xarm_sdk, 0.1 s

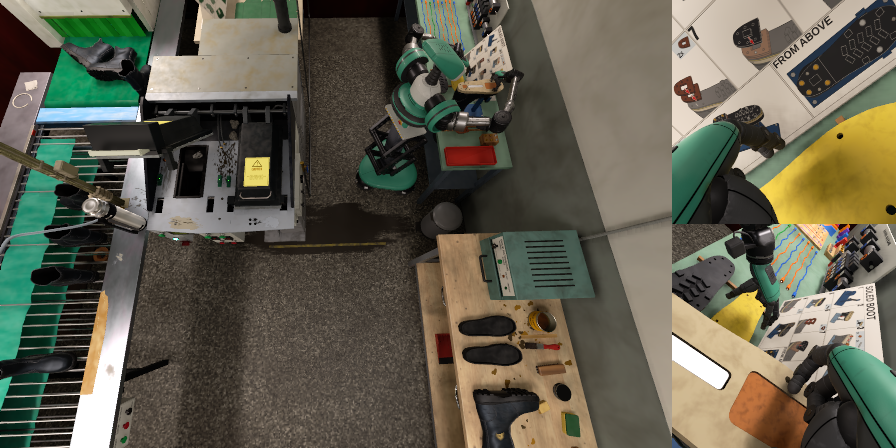R 557 -47 1033, 6 0 -100, 34 94 2, 34, tips 15 13 110, 16 79 111, 7 45 63, -10 43 56, -22 42 50. L 594 268 828, 0 0 -100, -94 35 0, 96, tips 15 12 123, 23 -106 124, 6 -106 125, -10 -40 66, -21 -39 60. Base. Camera -929 -908 2448, 11 25 -96, 93 -38 1
right.set_servo_cartesian([557.0, -47.0, 1033.1, 178.8, 3.0, 159.8])
right.set_gripper_position(298)
right.move_thumb(14.8, 13.4, 109.6)
right.move_index(16.1, 78.8, 111.3)
right.move_middle(6.6, 45.4, 62.7)
right.move_ring(-10.3, 43.2, 55.8)
right.move_little(-22.1, 42.1, 50.5)
left.set_servo_cartesian([594.0, 268.0, 827.6, 179.8, 0.2, -110.3])
left.set_gripper_position(850)
left.move_thumb(15.1, 12.3, 123.0)
left.move_index(23.2, -105.6, 124.3)
left.move_middle(6.0, -106.2, 125.3)
left.move_ring(-10.3, -39.9, 65.7)
left.move_little(-21.3, -39.3, 59.8)
base.move(0.0, 0.0, 0.0)

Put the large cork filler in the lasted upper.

right.set_servo_cartesian([558.0, -47.8, 1026.9, 179.5, 2.9, 159.8])
right.set_gripper_position(341)
right.move_thumb(14.7, 11.9, 110.3)
right.move_index(15.2, 85.6, 113.6)
right.move_middle(6.6, 45.5, 62.7)
right.move_ring(-10.6, 42.6, 55.6)
right.move_little(-21.7, 42.1, 50.3)
left.set_servo_cartesian([595.0, 268.1, 826.8, 179.7, 0.1, -110.3])
left.move_thumb(15.1, 12.0, 123.1)
left.move_index(22.6, -105.7, 124.2)
left.move_middle(5.5, -106.2, 125.3)
left.move_ring(-10.2, -39.9, 66.2)
left.move_little(-21.0, -39.4, 59.7)
base.move(0.0, 0.1, 0.0)
